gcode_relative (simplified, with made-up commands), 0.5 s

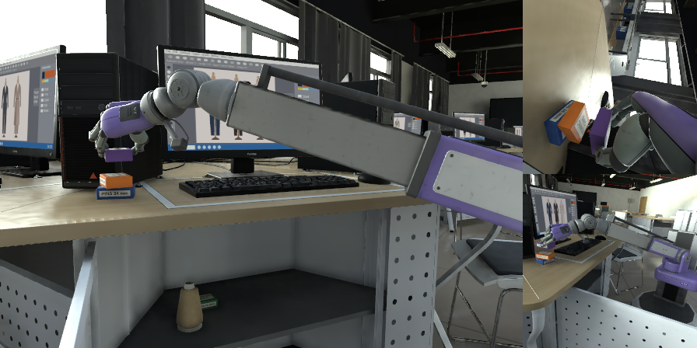R 846 -464 462, 25 -80 -54, 96 25 7, 44, tips 15 16 122, 24 77 123, 6 72 122, -8 29 65, -17 31 56. Camera 665 366 498, -15 -98 -11, -99 15 1

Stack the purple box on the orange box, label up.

G91 G1 X0.7 Y0.3 Z-25.4 A-0.6 B-0.3 C3.9 S28.9
